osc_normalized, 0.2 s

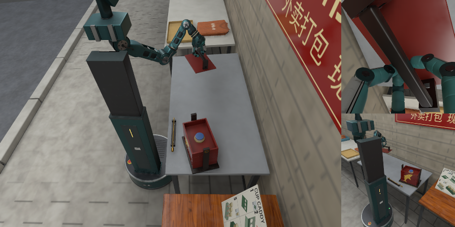R 349 -475 1190, 12 -21 -97, 57 82 -11, 11, tips 0 -5 152, 26 15 151, -5 3 151. Base. Camera -1022 -524 2121, 64 16 -75, 14 -99 -10

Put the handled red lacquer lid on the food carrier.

[0.000, 0.000, 0.000, 0.000, 0.000, 0.000, 0.55, 0.000, 0.000, 0.000, 0.000, 0.000, 0.000, 0.000, 0.000, 0.000, -0.358, 0.001, -0.010]
